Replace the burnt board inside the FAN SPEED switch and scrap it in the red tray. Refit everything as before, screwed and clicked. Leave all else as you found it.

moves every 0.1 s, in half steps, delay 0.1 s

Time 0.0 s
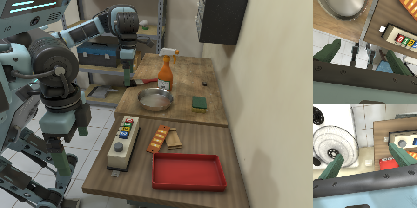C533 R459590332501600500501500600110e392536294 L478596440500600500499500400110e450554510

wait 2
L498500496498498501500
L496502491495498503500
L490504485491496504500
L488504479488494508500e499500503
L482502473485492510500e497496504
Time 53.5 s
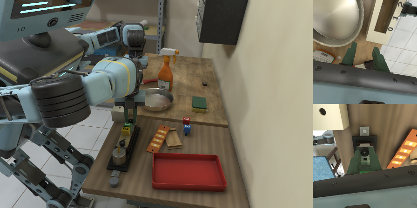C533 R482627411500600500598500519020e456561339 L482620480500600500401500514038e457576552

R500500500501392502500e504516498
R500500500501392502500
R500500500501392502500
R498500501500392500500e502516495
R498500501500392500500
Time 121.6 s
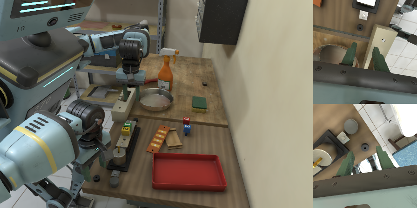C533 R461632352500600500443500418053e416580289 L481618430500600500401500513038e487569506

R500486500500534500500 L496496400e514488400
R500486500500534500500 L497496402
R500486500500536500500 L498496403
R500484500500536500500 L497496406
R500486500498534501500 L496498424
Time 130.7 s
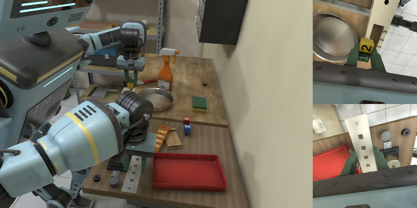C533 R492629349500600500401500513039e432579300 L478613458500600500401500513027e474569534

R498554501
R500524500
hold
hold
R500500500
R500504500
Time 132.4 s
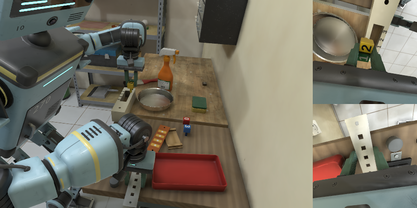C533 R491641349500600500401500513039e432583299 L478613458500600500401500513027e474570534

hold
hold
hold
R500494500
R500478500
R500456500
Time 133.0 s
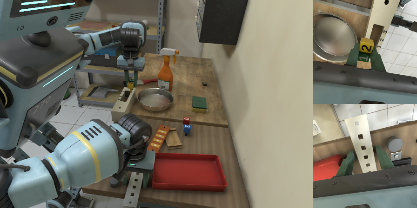C533 R491640349500600500401500513052e432583299 L478613458500600500401500513027e474570534

R500430500
R501412502
R501410506e506456508
R495424518e507460510
R491452542e518476518
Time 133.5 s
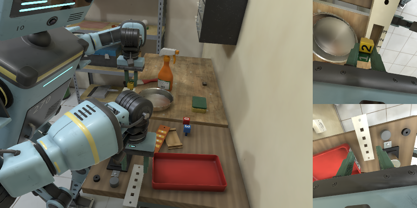C533 R491619350501600500401501513052e433573301 L478613458500600500401500513027e474570534

R485480565501500502485e526484525
R479500586
R477506600
R476512603
R476510601
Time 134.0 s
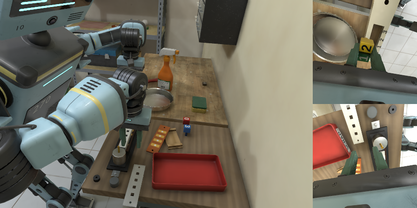C533 R487616369500600500401500513037e440571308 L478613458500600500401500513027e474569534

R476510598e543492557
R479508590500500500500
R484506568
R490504543
R495504518
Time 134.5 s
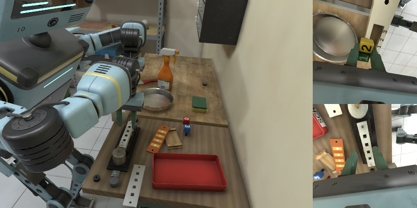C533 R480618393500600500401500513037e450570323 L478613458500600500401500513027e474570534

hold
hold
R500512500
R500528500
R499544498
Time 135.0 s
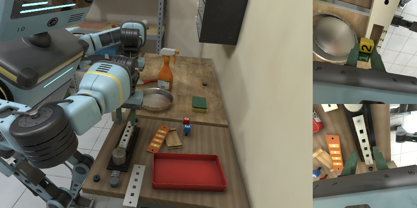C533 R480620396500600500401500513037e451572324 L478613458500600500401500513027e474570534

R499552498
R500548500
R500536500
R500520500
R500508500
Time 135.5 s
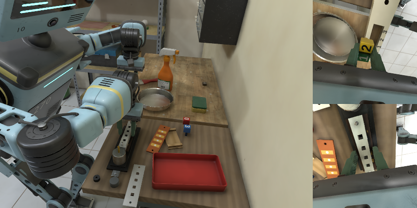C533 R480632395500600500401500513037e452578324 L478613458500600500401500513027e474570534

R500502500
R500500500500500500483
R500500500
hold
hold
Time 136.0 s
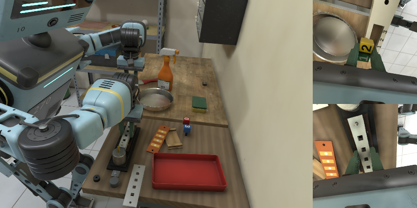C533 R480632395500600500401500513025e452578324 L478613458500600500401500513027e474570534

hold
R500500500500500500495
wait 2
R500484500
R500466500e498476501
R504448503e498462505
R510438511e504464513
R520450528e513472531
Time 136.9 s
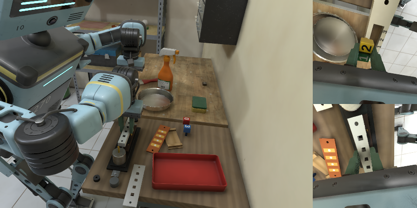C533 R480623396500600500401500514025e452571325 L478613458500600500401500514027e474569534

R533470544
R548480561
R553498572
R555502573
R550510567
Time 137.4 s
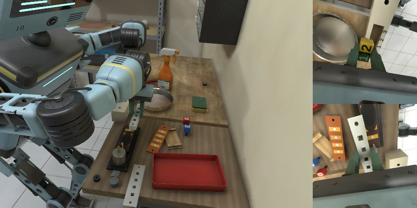C533 R491618411499600500401499513025e459570344 L478613458500600500401500513027e474570534

R537528549
R524548531
R513568514501500497500e504528513
R504578505
R500564500
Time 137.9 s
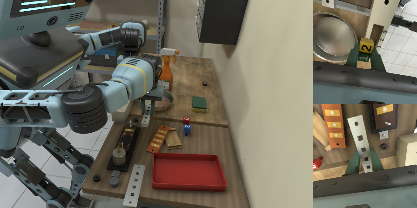C533 R499628421500600500401500513025e461575354 L478613458500600500401500514027e474569534

R499544498
R499520498
hold
hold
hold
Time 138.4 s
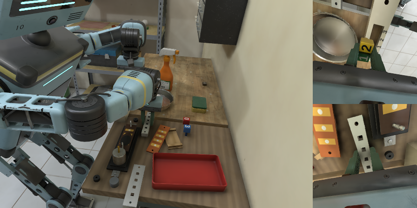C533 R498638421500600500401500513025e461580353 L478613458500600500401500514027e474569534

R500502500
R500506500
R500508500
R500510500
R500510500
R500500500
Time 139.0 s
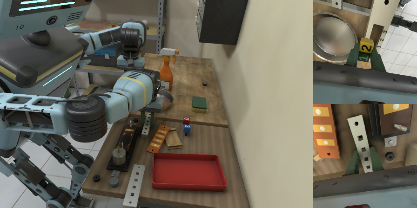C533 R498639421500600500401500513025e461581353 L478613458500600500401500513027e474569534

hold
hold
hold
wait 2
R500500500500500500513
hold
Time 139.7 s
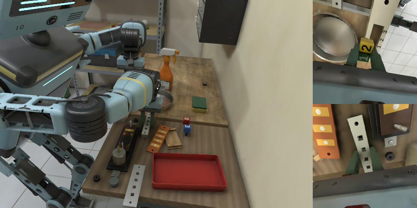C533 R498639421500600500401500513025e461581353 L478613458500600500401500513027e474569534

hold
hold
R500496500
R500482500
R500462500
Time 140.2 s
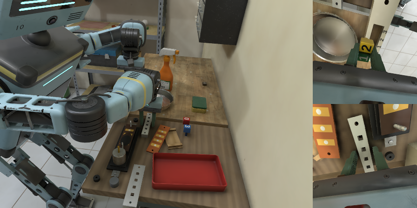C533 R498638421500600500401500513038e461581353 L478613458500600500401500514027e474569534

R500436500
R498420496
R490430485
R476452469500500500518e491470464
R458476445e485478436
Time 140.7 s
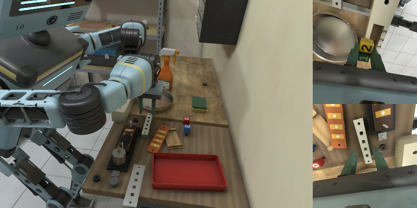C533 R497622419500600500401500513038e461573351 L478613458500600500401500513027e474569534

R445496427
R441506420
R441510424499500503500
R454506442
R470504461
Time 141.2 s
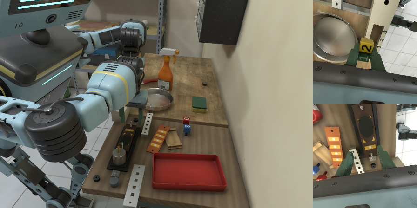C533 R482621398501600500401501513056e453572327 L478613458500600500401500514027e474569534

R484504481
R495502494
hold
hold
R500512500
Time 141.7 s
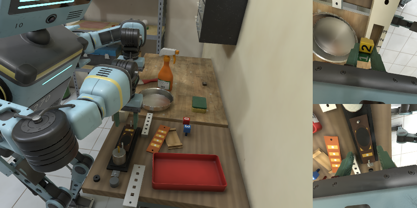C533 R480621395500600500401500513056e451573324 L478613458500600500401500513027e474569534

R500528500
R500544500
R500552500
R500546500
R500536500
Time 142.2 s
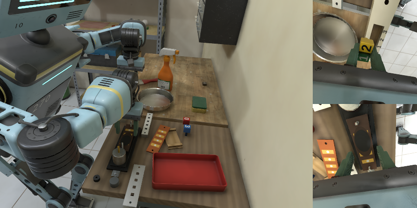C533 R480631395500600500401500513056e452578324 L478613458500600500401500514027e474569534

R500520500
R500508500
R500502500
R500500500500500500482
hold
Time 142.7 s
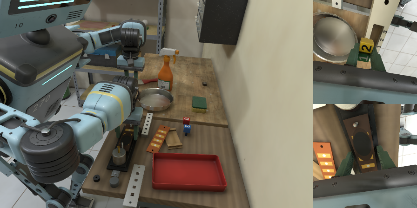C533 R480635395500600500401500513048e452581324 L478613458500600500401500514027e474569534

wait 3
R500500500
hold
hold
R500482500
R500460500
R504438498e499460503
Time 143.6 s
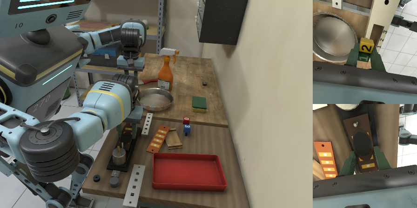C533 R480631395500600500401500513043e452579324 L478613458500600500401500514027e474569534

R510430493500504500500
R523444484500514500500
R534472474500522500500
R548488466500528500500
R556496460500534500500
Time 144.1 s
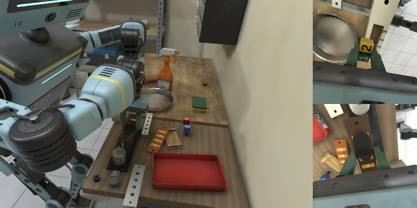C533 R486619391500600500403500525043e451572323 L478613458500600500401500514027e474568534

R560500458500536500500
R560502458499536498500
R560500458499536498500
R560500458499536498500e503492505
R560500458500536500500
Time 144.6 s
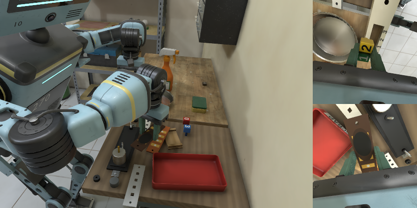C533 R504619379500600500419500559043e451572323 L478613458500600500401500514027e474568534

R560500458500536500500
R560498458499536498500
R558500459497536499500
R558500459497536499500
R558502459499536498500
